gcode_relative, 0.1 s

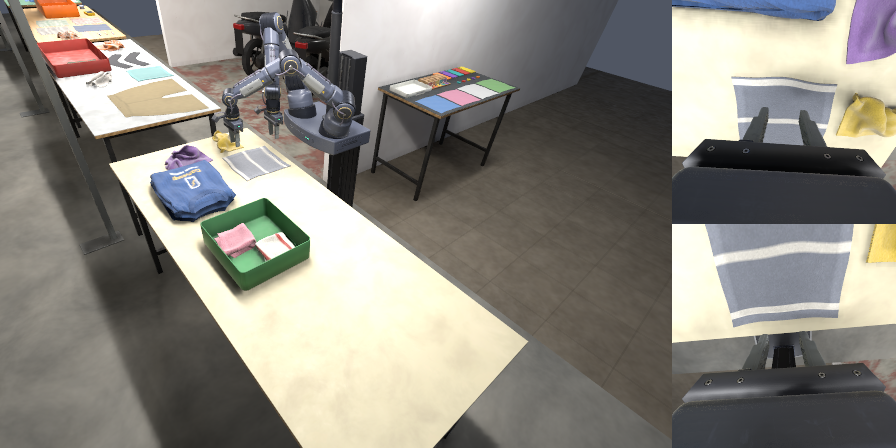R 320 -43 135, 0 0 -100, 0 -100 0, 43. L 541 -44 151, 0 1 -100, -1 -100 -1, 44. Base. Camera 1265 1492 1045, -53 -55 -64, -76 64 8

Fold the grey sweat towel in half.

T1 G91 G1 X0.3 Y0.5 Z-0.1
T2 G91 G1 X0.3 Y0.6 Z-0.1
M100 (base) -1.1 -3.6 0.0
